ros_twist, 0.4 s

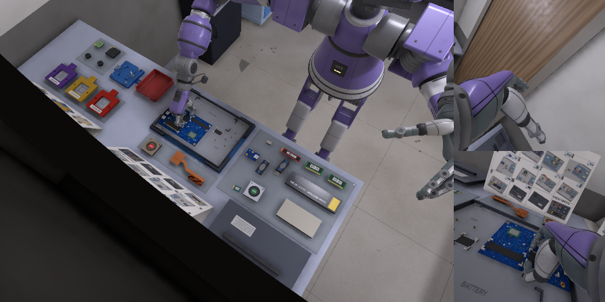R 411 -412 12, 1 25 -97, 100 -1 1, 20, tips 16 23 107, 18 70 108, 6 45 62, -10 43 56. L 487 247 576, 79 -56 -24, -56 -82 5, 96, tips 15 12 123, 21 -106 124, 4 -106 125, -13 -107 122. Base. Camera 848 133 1089, -35 -28 -90, -58 81 -3

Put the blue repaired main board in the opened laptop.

right_twist: {linear: {x: 0.000, y: 0.000, z: 0.015}, angular: {x: 0.00, y: 0.00, z: 0.00}}
right_gripper: {position: 0.023}
right_thumb: {thumb_x: 0.000, thumb_y: -0.026, thumb_z: 0.007}
right_index: {index_x: -0.003, index_y: 0.025, index_z: 0.010}
right_middle: {middle_x: 0.000, middle_y: 0.000, middle_z: 0.000}
right_ring: {ring_x: 0.000, ring_y: 0.000, ring_z: 0.000}
left_twist: {linear: {x: 0.000, y: 0.000, z: 0.000}, angular: {x: 0.00, y: 0.00, z: 0.00}}
left_gripper: {position: 0.096}
left_thumb: {thumb_x: 0.000, thumb_y: 0.000, thumb_z: 0.000}
left_index: {index_x: 0.000, index_y: 0.000, index_z: 0.000}
left_middle: {middle_x: 0.000, middle_y: 0.000, middle_z: 0.000}
left_ring: {ring_x: 0.000, ring_y: 0.000, ring_z: 0.000}
cmd_vel: {linear: {x: 0.000, y: 0.000}, angular: {z: 0.000}}
